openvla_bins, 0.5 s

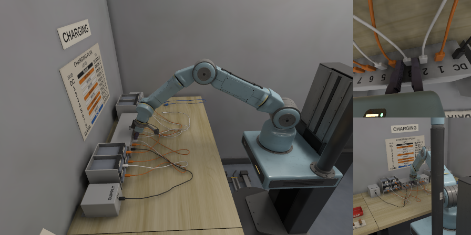R -218 105 1055, -36 79 49, 4 54 -84, 18. Base. Camera 707, -2 -84 -54

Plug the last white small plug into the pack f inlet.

138 107 115 128 128 128 65 128 128 128
